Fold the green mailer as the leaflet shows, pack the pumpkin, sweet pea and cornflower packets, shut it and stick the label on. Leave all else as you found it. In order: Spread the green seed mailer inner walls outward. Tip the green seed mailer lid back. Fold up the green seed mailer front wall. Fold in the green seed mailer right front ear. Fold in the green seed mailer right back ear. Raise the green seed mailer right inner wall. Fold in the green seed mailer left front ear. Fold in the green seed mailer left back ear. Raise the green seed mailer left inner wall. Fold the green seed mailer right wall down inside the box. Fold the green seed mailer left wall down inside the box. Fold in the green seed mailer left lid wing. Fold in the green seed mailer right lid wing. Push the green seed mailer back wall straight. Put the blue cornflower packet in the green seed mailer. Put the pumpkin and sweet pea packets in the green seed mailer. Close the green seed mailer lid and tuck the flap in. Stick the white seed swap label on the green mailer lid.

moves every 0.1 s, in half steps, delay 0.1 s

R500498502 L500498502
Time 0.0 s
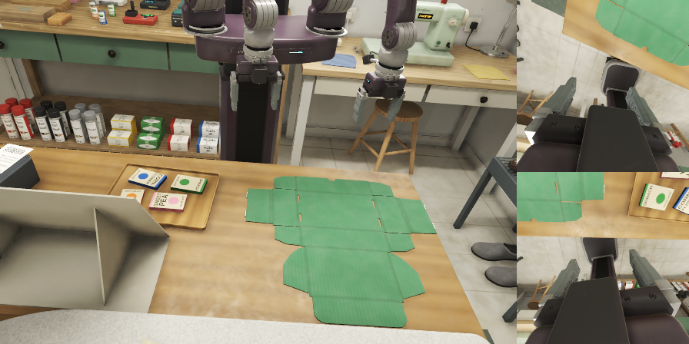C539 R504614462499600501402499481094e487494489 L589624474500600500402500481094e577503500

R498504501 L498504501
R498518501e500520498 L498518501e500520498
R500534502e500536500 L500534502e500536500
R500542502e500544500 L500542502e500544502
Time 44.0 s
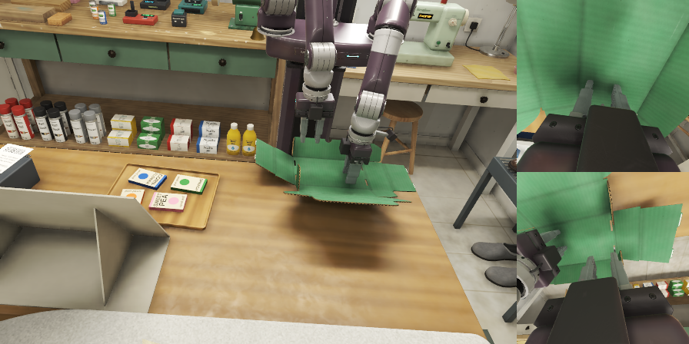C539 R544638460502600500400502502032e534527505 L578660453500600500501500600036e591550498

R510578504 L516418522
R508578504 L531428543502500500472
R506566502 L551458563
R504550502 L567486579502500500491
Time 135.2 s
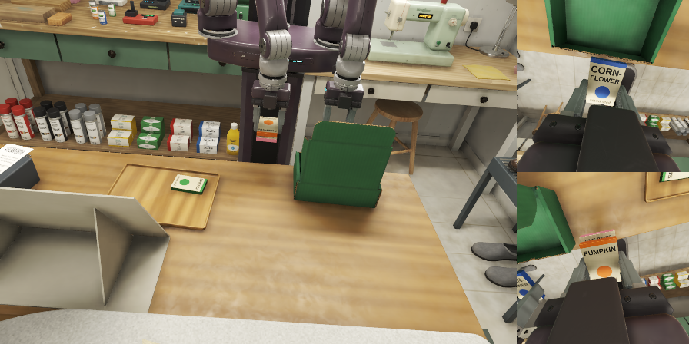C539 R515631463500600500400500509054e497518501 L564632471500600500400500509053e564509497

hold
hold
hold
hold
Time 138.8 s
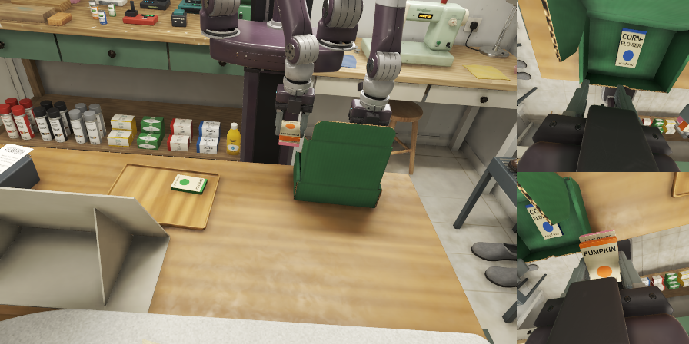C539 R532633461499600501400499508054e506522501 L581635455499600499401499514049e574517489

R603508477 L573472515502536498500
R597512466500498496500 L567472511500536498493
R582524448498498494500 L554474508500538496500
R563536437496498494500 L542476504500538496494
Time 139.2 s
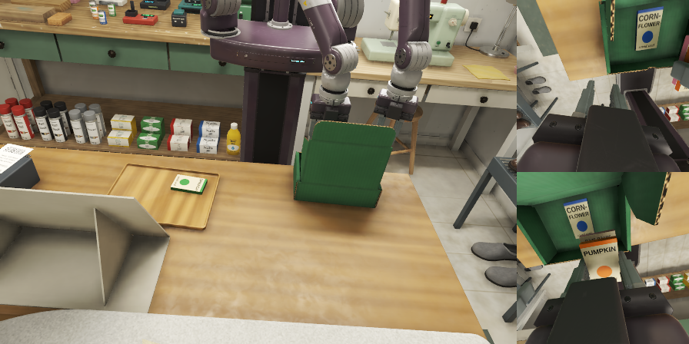C539 R554635454499600500400499506054e518534499 L596629457499600499408500540031e583514494

R537552444494500494500 L532476499498536496500
R518566461 L524478497498536496496
R507572478496500496500 L516478497498536496500
R501566488 L512478495496536498496
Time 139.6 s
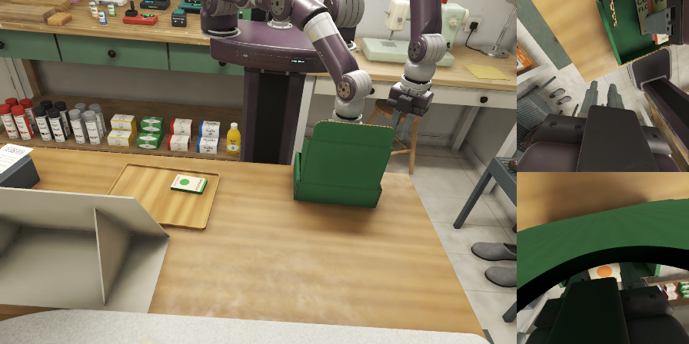C539 R561648444501600498400501506054e522554493 L603625457501600498423502564021e586511497

R498550496 L508478494496536498500
R498534498 L506478494496536496497
R496516500 L506478494496538496500
R496502502498500500513 L506478494496538498496
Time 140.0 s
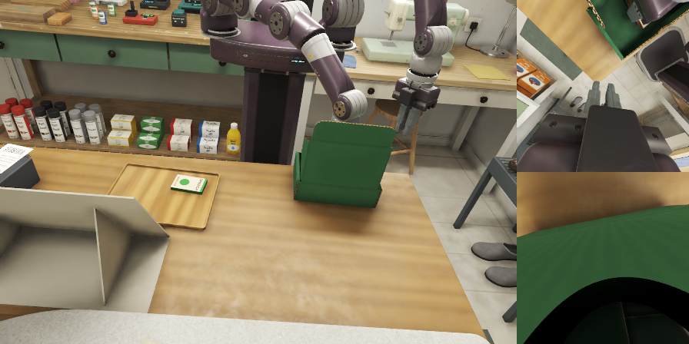C539 R561658442502600498400502506054e523565491 L605620455502600494444506582014e586509500

R498500502 L508478492496536498500
L508478492496536496500
L506478494494536496500
L504476494494536498496
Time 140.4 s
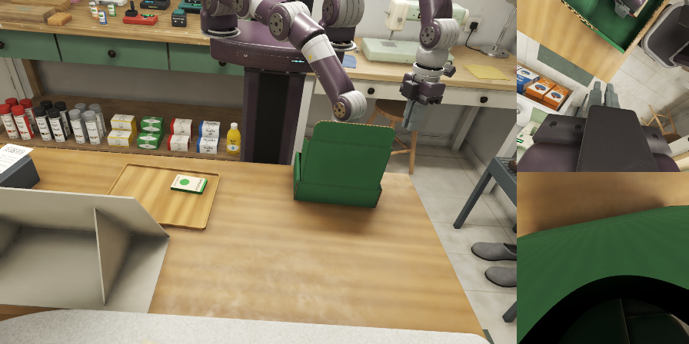C539 R561659442502600497400502506067e523566491 L607616453501600491469509595010e586508501

L504478494496536498500
L506478494496536496495
L506480494496532498500
L504482496498526498500
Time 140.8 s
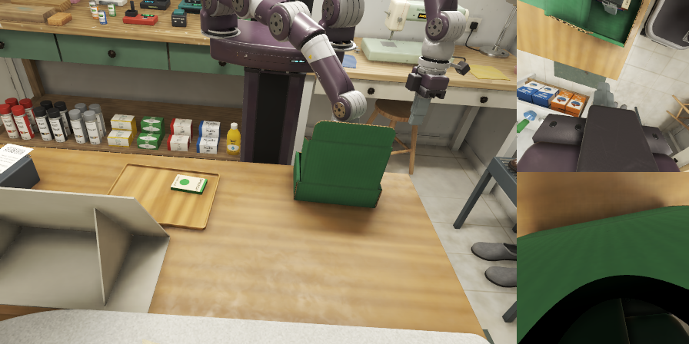C539 R561659442502600497400502506067e523566491 L608612451500599487496513599000e587506504

L502490498498516498500
hold
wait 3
L496496504
R496496504
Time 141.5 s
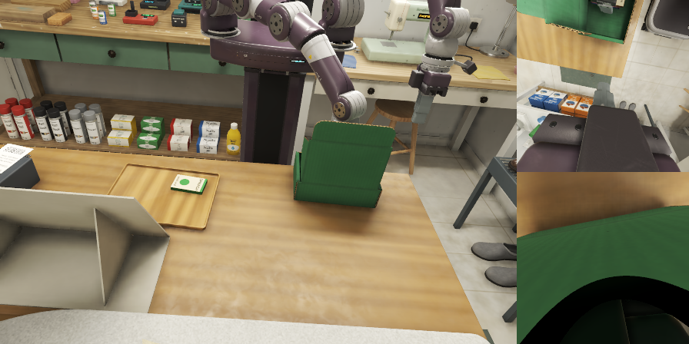C539 R561659442502600497400502506067e523566491 L609610450499599486506514599000e587505505

hold
hold
hold
R498482502 L498480502
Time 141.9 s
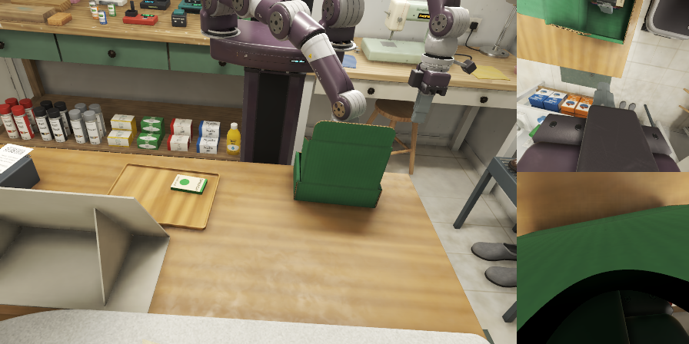C539 R561658443502600497400502506067e523565492 L609610450499599486505514599000e587505505

R498462506 L496458502500500500510
R493436512 L486434499500500500506
R485422521 L472420491498500500509
R464428540 L443434475496500500500
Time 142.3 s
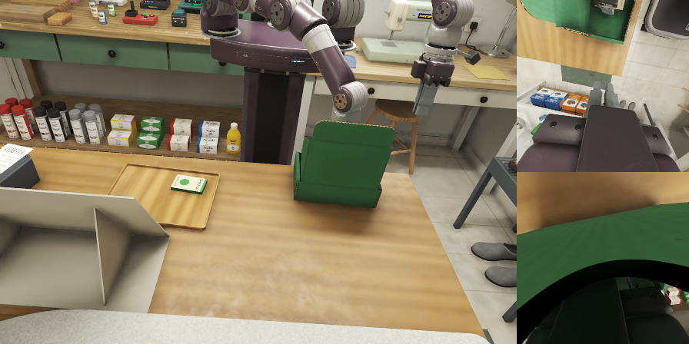C539 R561651443502600497400502506067e522557492 L608602450499599486505514599005e585502508

R442446555500498500490 L418462462496500500510
R426464553500488498500 L406482452494500500500
R422476544500478496487 L402496450494500502510
R425486529500472494500 L400500451494500502500
